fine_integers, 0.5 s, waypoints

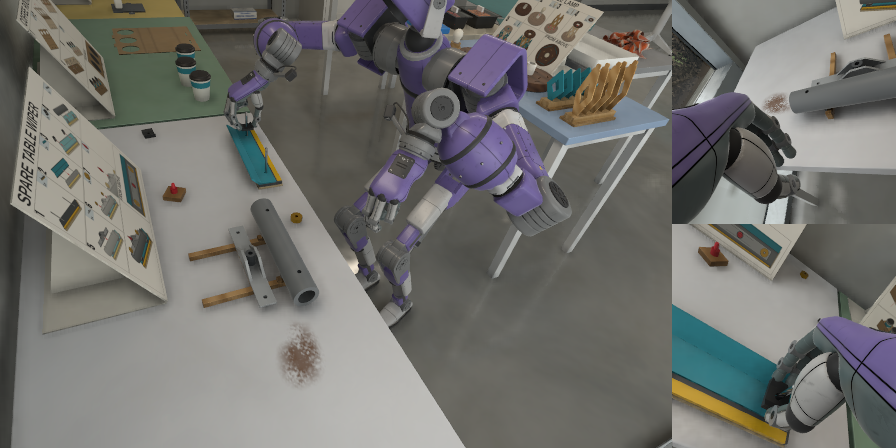R 457 -258 835, 0 0 -100, 93 -36 0, 27, tips 14 22 125, 24 63 125, 6 65 125, -10 43 55. L 500 272 903, 0 -1 -100, -96 -27 0, 18, tips 15 -30 124, 24 -63 126, 6 -63 126, -10 -40 66. Base. Camera 1017 644 1428, -55 -51 -66, -74 66 11
45683,-25809,83477,-25939,-17703,-7,2682,1400,2204,12487,2371,6315,12539,562,6457,12526,-1029,4344,5532,49969,27158,90274,24984,-18997,123,1791,1489,-3021,12419,2391,-6330,12552,588,-6293,12565,-1046,-4022,6551,0,0,0

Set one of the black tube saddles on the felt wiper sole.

45676,-25817,81454,-26019,-17586,7,1211,1606,4209,12048,2280,5405,12340,588,5533,12137,-1027,4347,5526,49966,27162,90272,24985,-18997,120,1777,1486,-3016,12420,2394,-6335,12550,585,-6288,12568,-1044,-3959,6494,-9,0,2
